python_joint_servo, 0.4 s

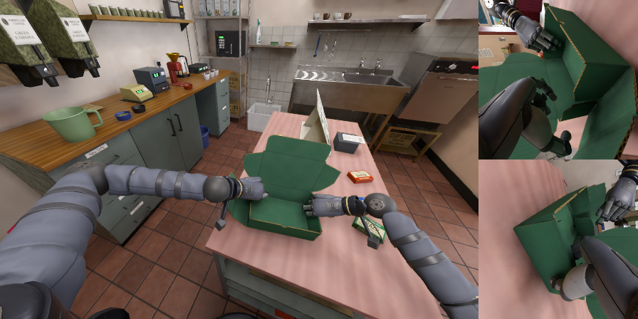R joints 29 42 -32 96 87 -63 -93, 544 -177 39, 50 20 -84, -25 97 8, 8, tips 14 36 122, 24 60 125, 5 56 122, -10 44 56, -22 41 51. L joints 75 44 -95 121 26 -47 0, 532 62 112, 71 13 -69, -12 99 5, 39, tips 15 -9 116, 15 -83 116, 7 -44 73, -10 -41 64, -21 -39 58. Torso joints 656. Base. Camera 130 19 598, 75 17 -64, 23 -97 0
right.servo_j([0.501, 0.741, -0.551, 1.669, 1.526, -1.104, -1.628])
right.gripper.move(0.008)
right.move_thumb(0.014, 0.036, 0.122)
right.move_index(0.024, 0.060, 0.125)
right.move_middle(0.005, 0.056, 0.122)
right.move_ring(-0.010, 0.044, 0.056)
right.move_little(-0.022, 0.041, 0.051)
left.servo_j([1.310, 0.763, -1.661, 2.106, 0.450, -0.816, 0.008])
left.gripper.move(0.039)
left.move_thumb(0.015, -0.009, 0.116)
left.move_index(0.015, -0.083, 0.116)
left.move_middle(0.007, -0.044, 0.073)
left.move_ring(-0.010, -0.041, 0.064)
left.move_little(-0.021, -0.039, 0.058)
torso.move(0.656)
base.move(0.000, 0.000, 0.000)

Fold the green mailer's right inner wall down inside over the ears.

right.servo_j([0.496, 0.728, -0.555, 1.645, 1.530, -1.099, -1.651])
right.gripper.move(0.000)
right.move_thumb(0.020, 0.069, 0.106)
right.move_index(0.021, 0.043, 0.117)
right.move_middle(0.005, 0.045, 0.116)
right.move_ring(-0.010, 0.043, 0.057)
left.servo_j([1.528, 0.824, -1.722, 2.034, 1.086, -0.652, -0.202])
left.gripper.move(0.040)
left.move_index(0.015, -0.084, 0.116)
left.move_ring(-0.010, -0.041, 0.066)
left.move_little(-0.021, -0.039, 0.060)
torso.move(0.654)
